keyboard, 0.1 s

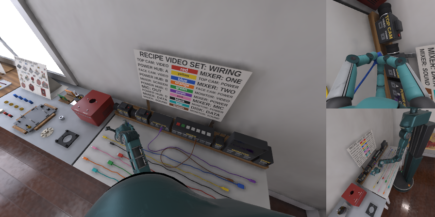R -241 686 440, -11 51 85, 83 -43 37, 8, tips 0 -17 152, -1 -1 145, -16 9 152. Base. Head -18 50. Camera 794, 0 76 65, 100 0 0

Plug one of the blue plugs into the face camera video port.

> d6 f4 w4 e4 x8
